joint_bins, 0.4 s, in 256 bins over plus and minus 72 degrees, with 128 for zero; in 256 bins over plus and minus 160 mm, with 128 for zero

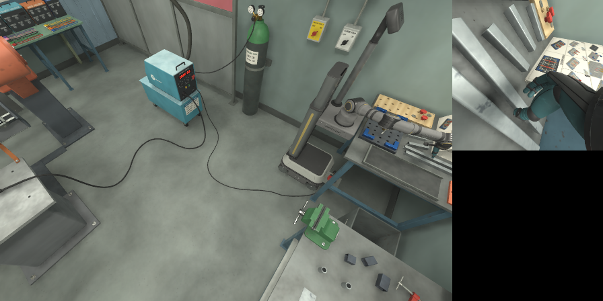R joints 40 70 74 63 -43 58 -81, 641 6 233, 35 -17 -92, 11 98 -15, 36, tips 13 15 105, 18 63 105, 3 64 105. Torso joints 492. Base. Camera -5 -1397 1325, -36 43 -83, 78 63 -2

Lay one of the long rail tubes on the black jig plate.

124 131 128 119 129 133 122 115 128 128 128 128 128 128 128 128 128 128 128 128 128
